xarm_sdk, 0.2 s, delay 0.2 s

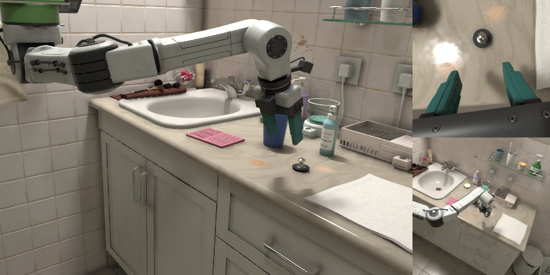R 713 -563 938, 38 3 -92, 7 -100 0, 62. Camera 41 -1123 1204, 59 74 -31, 79 -61 4
arm.set_servo_cartesian([712.8, -563.5, 937.9, -179.9, -22.6, 4.0])
arm.set_gripper_position(561)

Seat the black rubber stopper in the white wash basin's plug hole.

arm.set_servo_cartesian([768.6, -573.2, 899.4, -180.1, -22.9, 3.9])
